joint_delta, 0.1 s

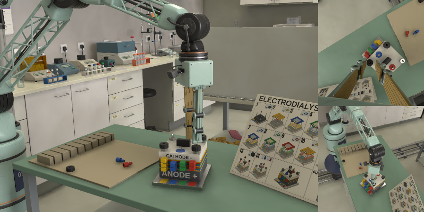R joints 19 45 66 0 69 134, 930 -305 1022, 0 -1 -100, -46 89 -1, 37. Torso joints 36. Base. Camera 1005 -1465 1397, -15 96 -23, 99 15 -3

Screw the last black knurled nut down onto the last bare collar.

R506457576499472414501 B500500500
